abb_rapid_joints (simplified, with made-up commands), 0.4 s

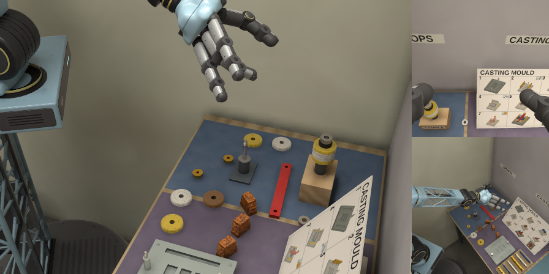R joints 17 -3 -12 133 5 -10 85, 612 -322 1353, 75 -44 -49, -51 -86 -1, 107, tips 0 -70 176, 30 125 157, 0 60 178, -30 125 157. Torso joints 608. Camera 404 -1133 1842, 10 76 -64, 99 -14 -1
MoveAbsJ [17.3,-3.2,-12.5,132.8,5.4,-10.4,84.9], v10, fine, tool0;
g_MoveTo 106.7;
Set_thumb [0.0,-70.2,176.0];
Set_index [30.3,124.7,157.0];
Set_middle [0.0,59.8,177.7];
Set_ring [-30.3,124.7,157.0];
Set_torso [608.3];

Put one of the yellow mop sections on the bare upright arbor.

MoveAbsJ [19.0,-1.0,-11.3,124.9,2.4,9.5,88.2], v80, fine, tool0;
g_MoveTo 81.7;
Set_thumb [0.0,-57.1,176.0];
Set_middle [0.0,48.0,177.7];
